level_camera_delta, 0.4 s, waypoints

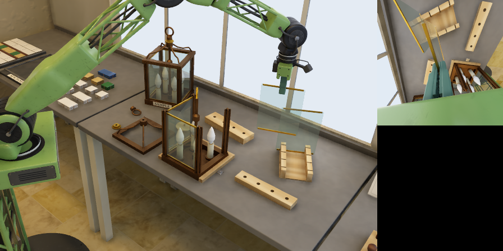R 361 725 1339, 2 100 1, -32 2 -95, 2. Base. Camera 1029, 1 54 84, 100 -2 0

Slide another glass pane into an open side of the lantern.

R375432526499522500498 B500500500
